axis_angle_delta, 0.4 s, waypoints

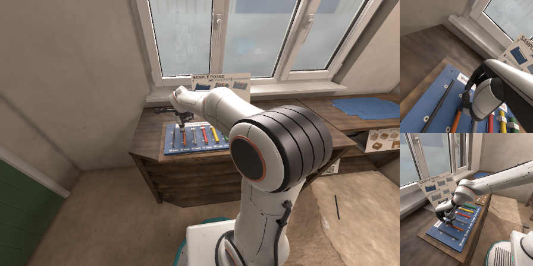R 644 177 63, -1 -1 -100, 100 0 -1, 0, tips 25 52 154, 26 80 157, 9 64 89, -14 60 79, -31 60 72. Base. Head -7 42. Camera 24 147 578, 74 -9 -67, -12 -99 0

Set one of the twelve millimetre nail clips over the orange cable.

position: -0.1 -0.2 0.0; rotation: 0.95 -0.30 0.03 0.2; thumb: 0.1 0.6 -0.2; index: 0.1 -0.6 -0.2; middle: 0.0 0.0 0.0; ring: 0.0 0.0 0.0; little: 0.1 0.0 0.0
base: 0.0 0.0 0.0
head: 0.0 -0.1
